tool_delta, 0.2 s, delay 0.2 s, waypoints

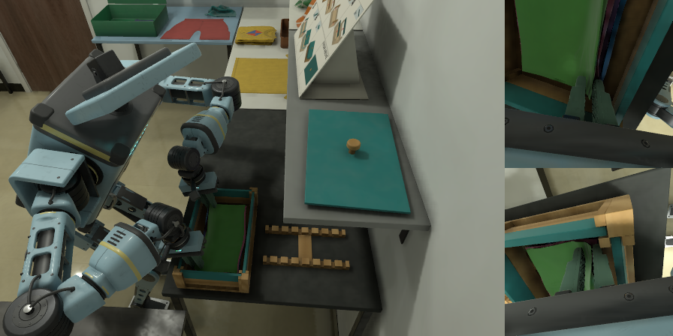R -178 864 507, 26 97 -2, -96 26 9, 12. L -158 865 726, 27 96 -2, -96 27 9, 10. Base. Camera 910, -2 70 72, 100 3 0

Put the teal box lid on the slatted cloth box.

R500497502500500500501 L500496501500500500502 B500499500
